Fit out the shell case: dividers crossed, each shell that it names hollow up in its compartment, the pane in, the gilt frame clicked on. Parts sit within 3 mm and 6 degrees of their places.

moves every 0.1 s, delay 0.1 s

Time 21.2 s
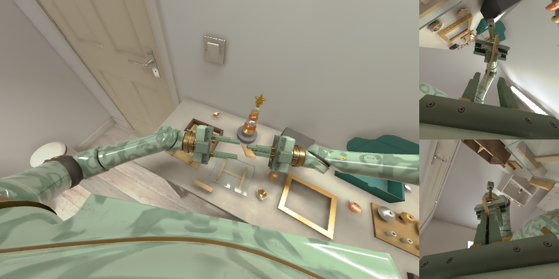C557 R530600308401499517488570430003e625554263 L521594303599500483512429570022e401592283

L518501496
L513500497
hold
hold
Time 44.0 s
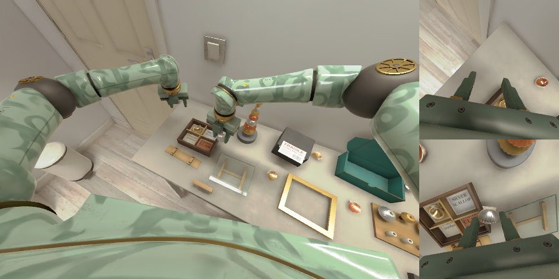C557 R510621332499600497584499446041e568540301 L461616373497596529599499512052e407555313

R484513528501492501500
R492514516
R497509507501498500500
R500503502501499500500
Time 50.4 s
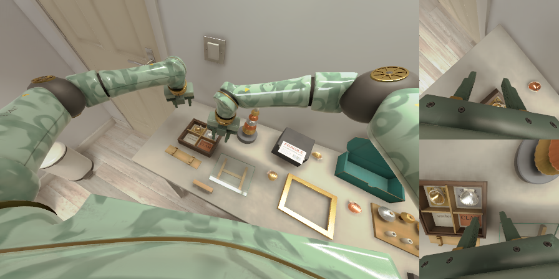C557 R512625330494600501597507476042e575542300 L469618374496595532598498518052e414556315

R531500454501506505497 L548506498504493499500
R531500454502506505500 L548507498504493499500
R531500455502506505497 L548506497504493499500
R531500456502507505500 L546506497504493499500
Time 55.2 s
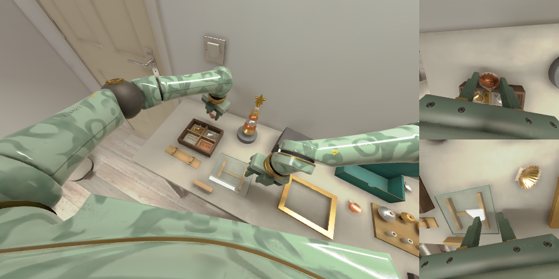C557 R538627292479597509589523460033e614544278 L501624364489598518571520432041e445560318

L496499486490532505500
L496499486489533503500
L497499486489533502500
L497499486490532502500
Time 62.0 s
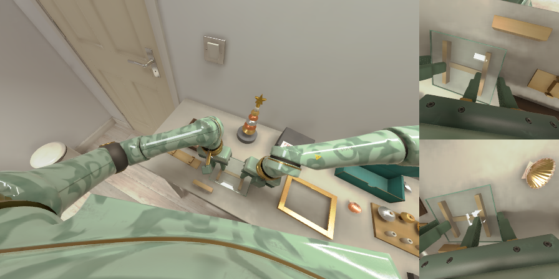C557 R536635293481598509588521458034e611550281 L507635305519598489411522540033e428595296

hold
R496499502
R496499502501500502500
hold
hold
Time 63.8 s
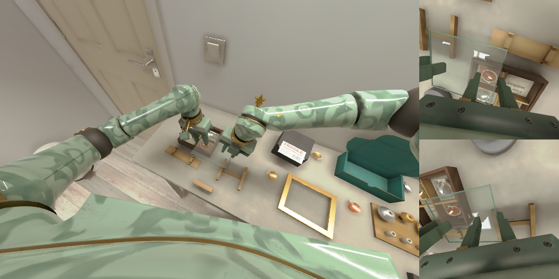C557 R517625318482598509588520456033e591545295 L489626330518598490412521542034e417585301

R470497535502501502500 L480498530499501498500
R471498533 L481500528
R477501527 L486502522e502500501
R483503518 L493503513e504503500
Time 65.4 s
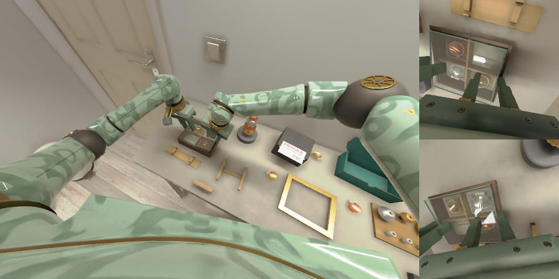C557 R503627335489598518587518455033e571546300 L475628348524597497414522546034e413585299

R497501501 L505502497
R497501501 L504502497
hold
R495499502 L503499498
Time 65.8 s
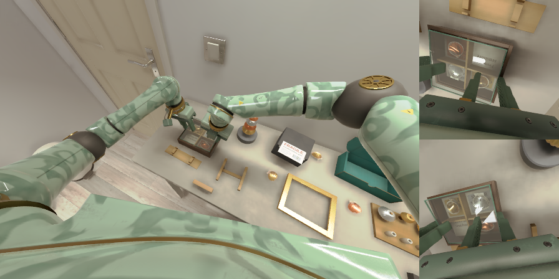C557 R504627335490598519587518455032e570546300 L475629348524597498414523546034e412586299

R494499502 L502499498
hold
L503499498
R496499502 L503499498500500499500
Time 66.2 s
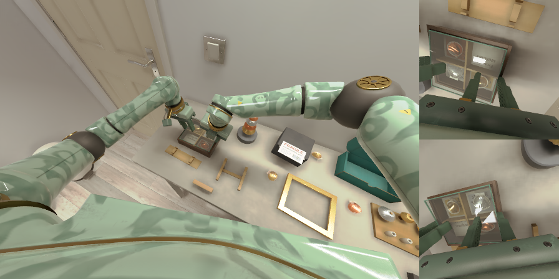C557 R503628336490598519588518455033e570546300 L475629348524597498414523546034e412586299

R496500502502499503500 L503499498501500500500
R496501501
hold
R497499499501500502500 L503499497
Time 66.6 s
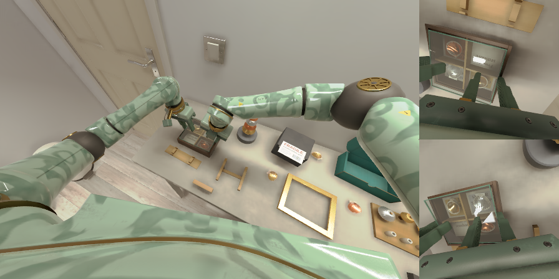C557 R503628336488597520588519456032e570547300 L475629349523597499414521546034e412586298

R496499498 L503499496499500499500
L503499496
R497499499 L503499496
R498499499501500501500 L501499497500500499500
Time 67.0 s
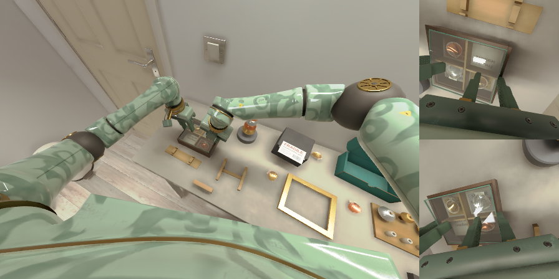C557 R503628335488597520587520455032e571547300 L475629348523597499414521546034e412586298

R499499499501500500500 L500499498
hold
L501500499
R499500500500500501500
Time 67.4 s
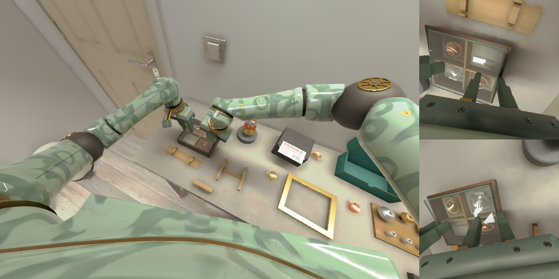C557 R503628335488597520587520456031e571547300 L474629348523597499414521546033e411586298

hold
R499499500 L501499499500500500500
R500499500
R501499499 L499498500
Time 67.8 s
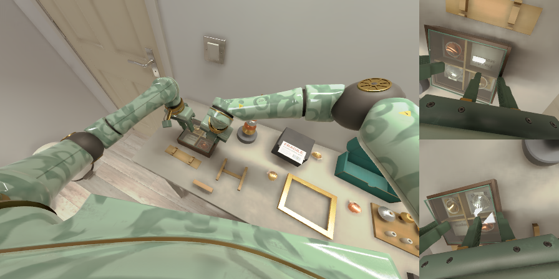C557 R503629335488597520587520455031e571547300 L474629348523597499413520546033e411586298

R502496498 L498496501
R502489499 L498489501
R501484499 L500483500
R501483499 L500482499
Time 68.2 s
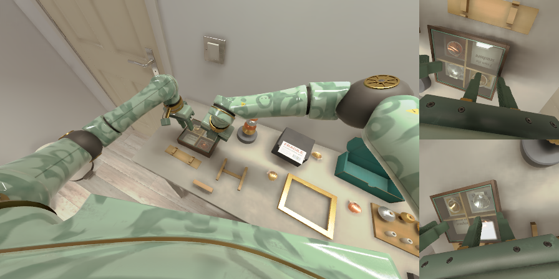C557 R503625335488597521587521456031e572546300 L474626348523597499414521546032e411585299

R500486500 L499486499
R499492500 L500492500
hold
R500499499
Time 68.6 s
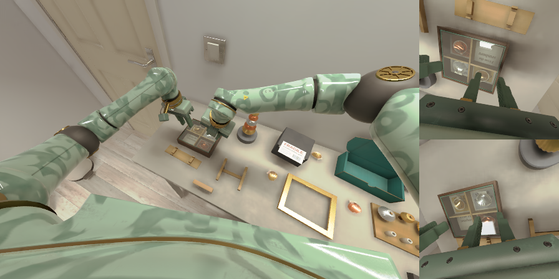C557 R503621335488597520587520456031e573542300 L474621348523597499414521546032e410582300

hold
R503500498 L497499501499500501482
R511500492499501499500 L487497506498500504500
R520500485498501499500 L479495511497500507482
R530501478497500499500 L478495511497500507500
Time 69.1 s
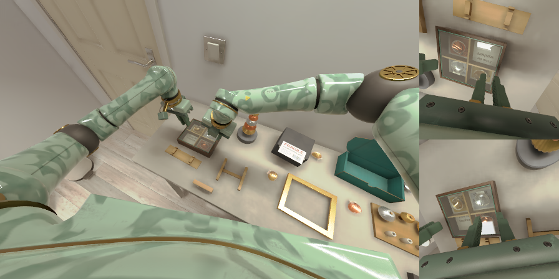C557 R505621333488597520587520455031e575541300 L471621349520598498413519545014e410580302

R537501472497501498500 L481495510497500506500
R540501469497501497500 L490497505
R541501469496501497500
R541501469495501498500
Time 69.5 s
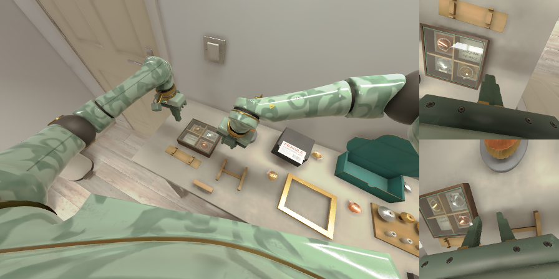C557 R520621322491598516587516453031e589539296 L464619353513599493412514545000e409576304

R541501469496501498500
R543501468496501497500 L500499500
R542501469496501497500
R542501469496501497500
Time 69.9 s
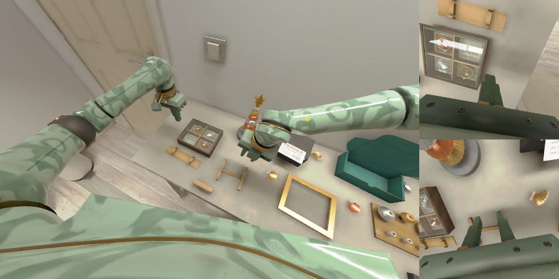C557 R538622308494599511587511451031e604536287 L464619353513599493412514545000e409576304

R542501469496501497500
R542501469496501497500
R541501469496501497500
R540501470496501498500e529506458
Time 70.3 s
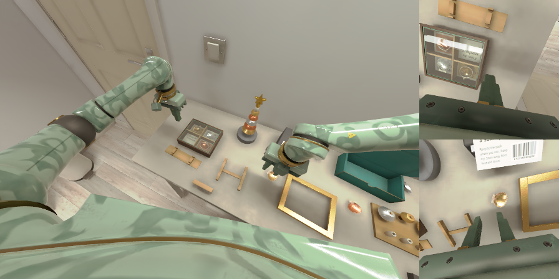C557 R556622295497600505586505449031e618533274 L464619354513599493412514545000e409576304

R536502473496501498500e527510457
R525507482e516512470
R513511490498500498500e508513485
R505507496e502508496
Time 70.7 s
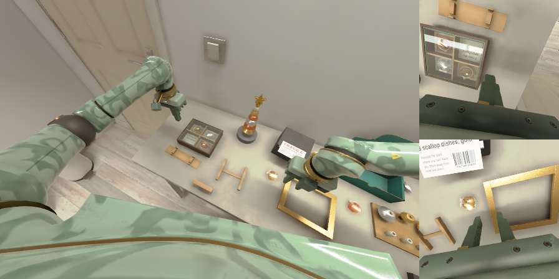C557 R570624284499600501586501448031e629537258 L464619354512599494412514545000e409576305

hold
hold
hold
R498508498
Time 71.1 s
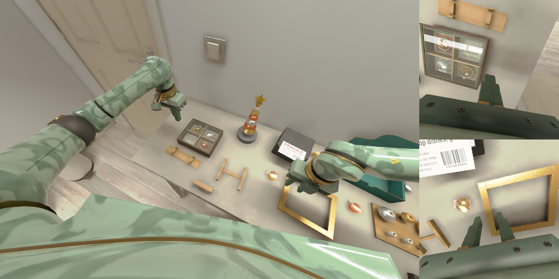C557 R572625283500600500586499448031e630538256 L464619353512599494412514545000e409576305

R497516497500501501500
R497518498
R498517498
R499516499
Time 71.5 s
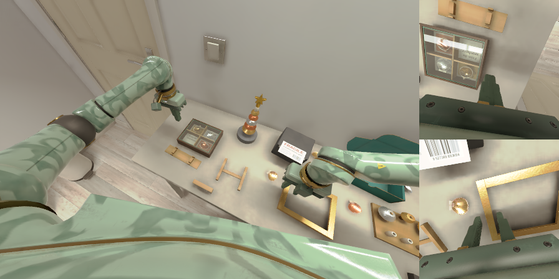C557 R571632282500600500585500447031e629542258 L464619353512599494412514545000e409576304

R499513499
R499507499
R500502499
hold
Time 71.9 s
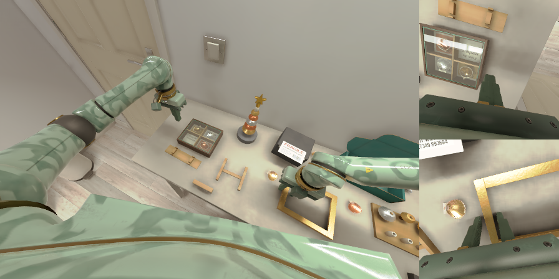C557 R570636282500600500585500447031e628545260 L464619353512599494412514545000e409576304

R500499500500500500469
hold
hold
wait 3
R500488500
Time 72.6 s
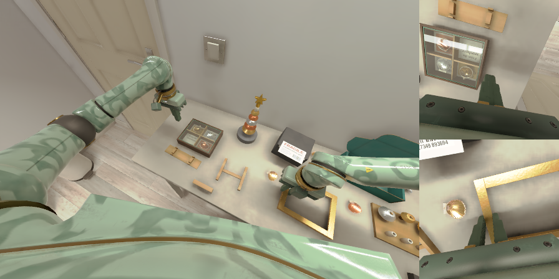C557 R570636282500600500585500448015e628545259 L464619353512599494412514545000e409576304

R499476500500501500500
R495468504500506500500
R490467508500512499500
R484478513500522499500
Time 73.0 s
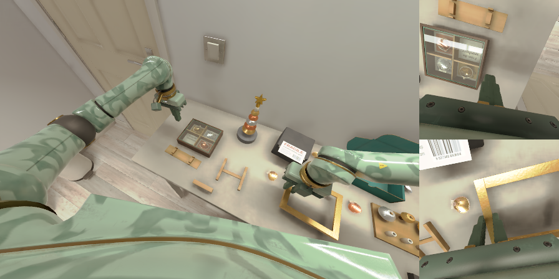C557 R569628283499600500583501444015e629541258 L464619354512599494412514545000e409576305

R479490517500530500500
R476497519500534501500
R474499519500535501500
R474500519500535500500
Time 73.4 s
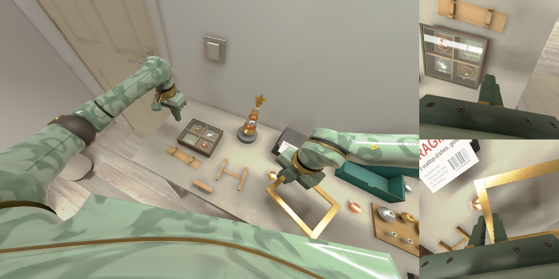C557 R561622290500600500553499415015e624542267 L464619353512599494412514545000e409576304

R475500520501535500500
R475499520501534500500e480510521
R475499519500534500500e480509520
R475499519500535500500
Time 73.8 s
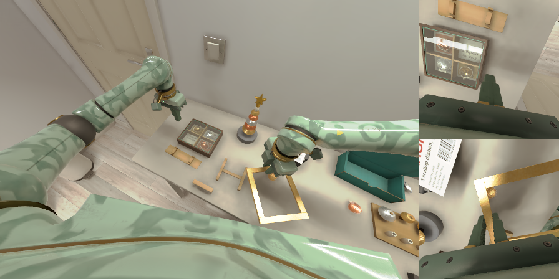C557 R550622299501600500503500400015e615547277 L464619353512599494412514545000e409576304

R475499519501535500500
R475499519501535500500
R475500519500535501500
R475500520500535501500
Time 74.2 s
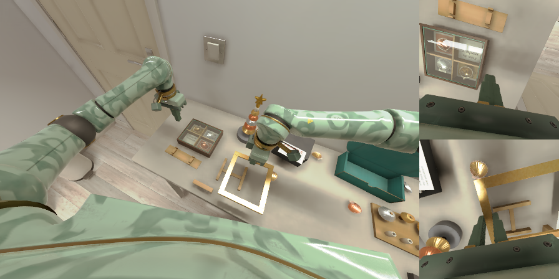C557 R539622307501600499452500412015e605552285 L464619353512599494412514545000e409576304

R475499519500535500500
R475499519500534500500
R475499519501534500500
R475499519501534500500
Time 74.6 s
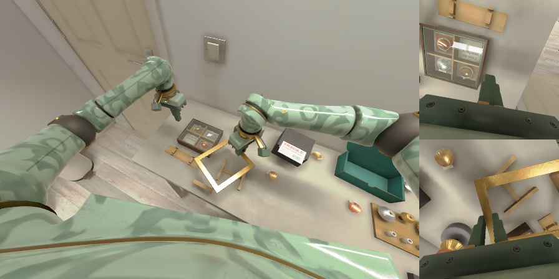C557 R528622316501600499414500449015e594558290 L464619354512599494412514545000e409576304

R475499519500535500500
R475499519500535500500
R475500519501534500500
R476499519501534500500
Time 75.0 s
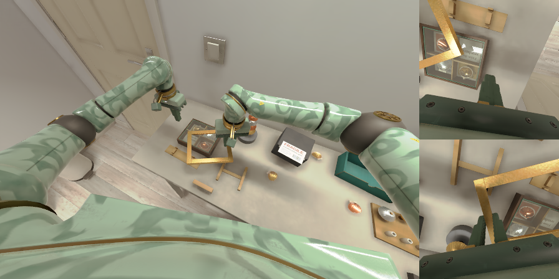C557 R517621325501600498400501500015e581562294 L464619353512599494412514545000e409576304

R478500517501532500500e473501506
R485505512501522500500e480501503
R492509507501512500500
R497507502
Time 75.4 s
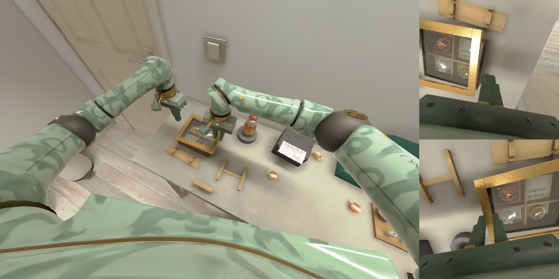C557 R508622332501600499410501543015e570563296 L464619353512599494412514545000e409576304

R499502500
hold
hold
R499500499
R498501499500500499500e497495503
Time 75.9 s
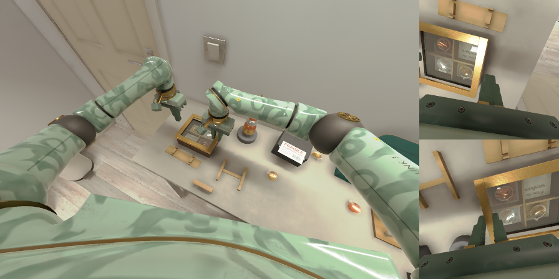C557 R507625333501600500412501547015e568564296 L464619354512599493412514545000e409576304

R497501499501500498500e495493504
R497500499501499498500e495494503
R498501499501499498500
R499501499
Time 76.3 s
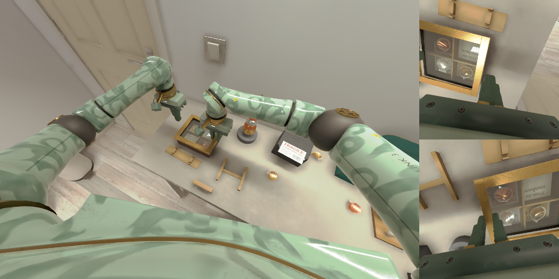C557 R506625333503600500411503546015e567562297 L464619353512599494412514545000e409576304

R499502499
R500504499
R500503500
R500501500
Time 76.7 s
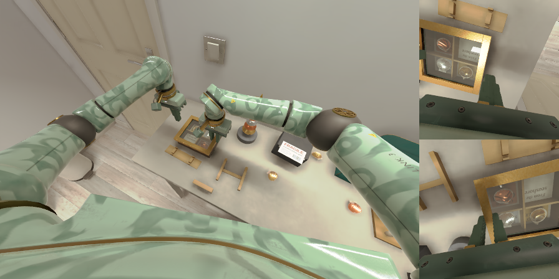C557 R506626332504600501411503546015e565562297 L464619353512599494412514545000e409576304

R502500500
R504500500
hold
R501499500
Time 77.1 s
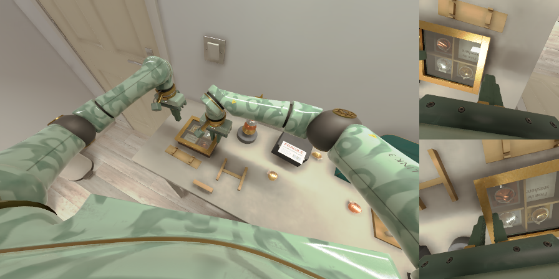C557 R507627333504600501411503546015e566563297 L464619353512599494412514545000e409576304

R500500500
R500502500 L501500499
L507503496
R500501499 L513506492
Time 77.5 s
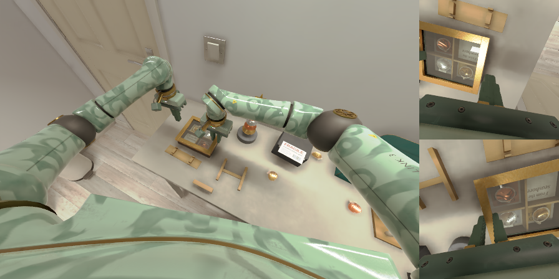C557 R507627333504600501411503546015e566563297 L464619353513599494412514545000e409576304

R499502499500500501500 L514509492
R499504499499500502500 L512512493
R499504499499500503500 L507514495
R500503499 L503513497
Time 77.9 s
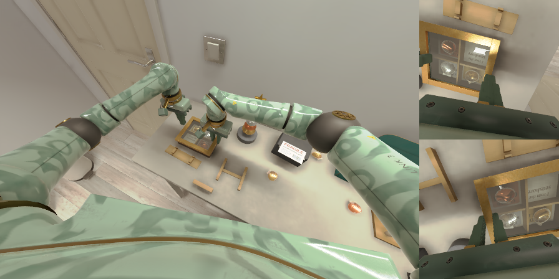C557 R507629333503600500411502546015e566564297 L469623351512599494412514545000e412578304

R500502499500500501500 L501507499
hold
hold
hold
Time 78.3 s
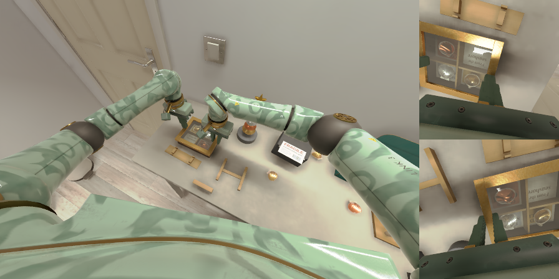C557 R507629333500600500411500546015e567565296 L470627350512599493412514545000e413580303

L500503500
L500506500
L500505499
R499502499 L500503499e502505497
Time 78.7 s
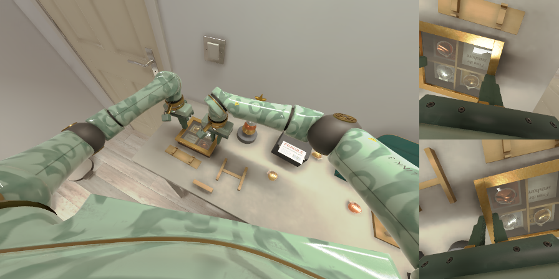C557 R507629333500600500411500546015e567565296 L470628350512599493412514545000e413581303

R499503500 L500503499
R499503500 L500504499
R499504500
R499505500 L500505499
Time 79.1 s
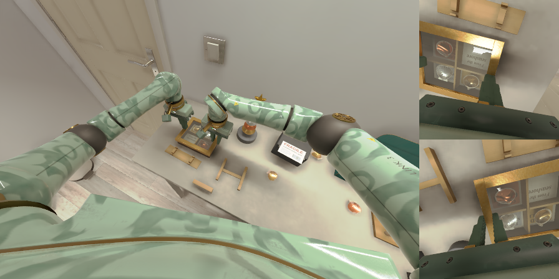C557 R507630333501600500411501546015e567565296 L470629350512599494412514545000e414582302

L500506499
R499506500
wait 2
R499505500 L500505499
R499503500 L500502499
R499502500 L500499499
R499501500 L500495499
L499488500
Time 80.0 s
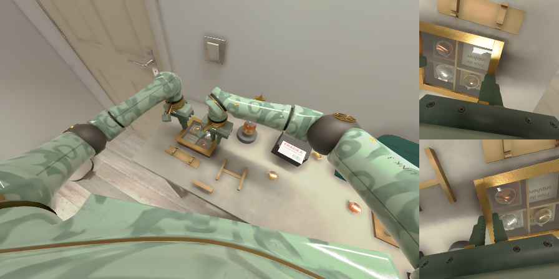C557 R507629333501600500411501546015e567565296 L470628350512599494412514545000e414582302

L499484500
L500485500
L500489500
L500493500
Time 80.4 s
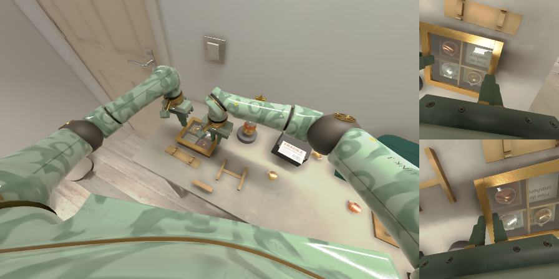C557 R507630333501600500411501546015e567565296 L470623350512599494412514545000e412579304

hold
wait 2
R499499500
R499497500
hold
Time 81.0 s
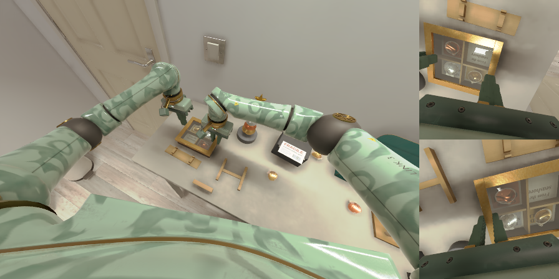C557 R507630333501600500411501546015e567565296 L470621350512599494412514545000e412578304

hold
hold
R500501499 L498498499500500500530
R500503499 L495495498
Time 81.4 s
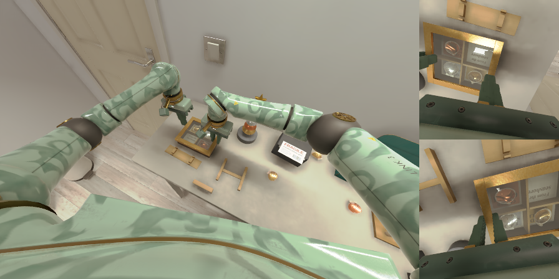C557 R506629333501600500411501546015e567565296 L470621350512599493412514545000e412578304

L490489496
R500502499500500499515 L483483494
L477477492
R500500499 L475475491
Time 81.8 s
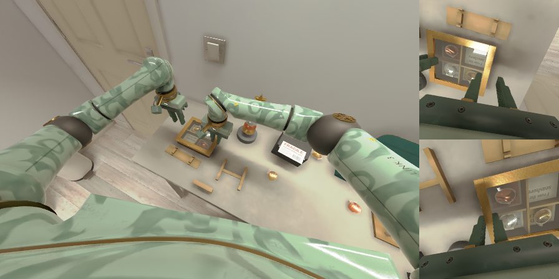C557 R506630333501600500411501546028e567565296 L464616348512599494412514545030e407576304

R500491500 L479478493
R501481498 L486485495
R504471492 L493492497
R506464484
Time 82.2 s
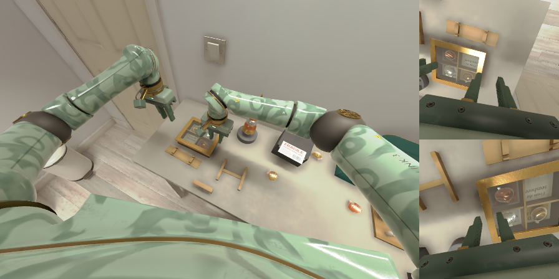C557 R507624332501600500411501546030e568563297 L457607345513599494412514545030e399570302

R508465477
R509470474499500500500
R507477477
R505484484
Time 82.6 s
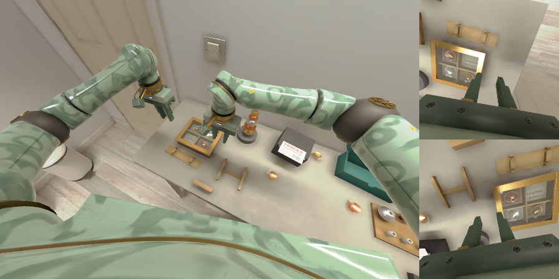C557 R510610322501600500411501546030e576555298 L456607345512599493412514545030e398569302

R503491492
R501497497
hold
hold
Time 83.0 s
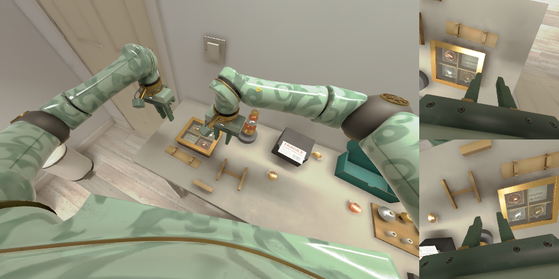C557 R511607319501600500411501546030e579553297 L456607345512599493412514545030e398569301

hold
hold
hold
hold
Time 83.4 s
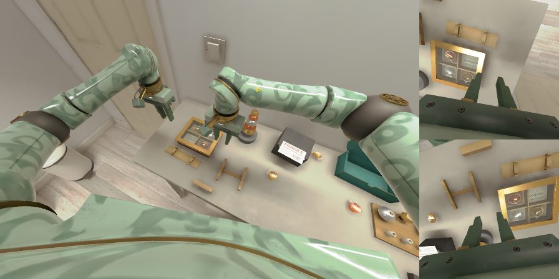C557 R511607319501600500411501546030e579553297 L456607345512599493412514545030e398569302

hold
hold
hold
hold
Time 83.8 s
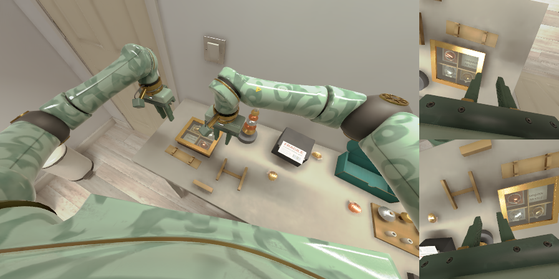C557 R511607319501600500411501546030e579553297 L456607345512599493412514545030e398569302

done
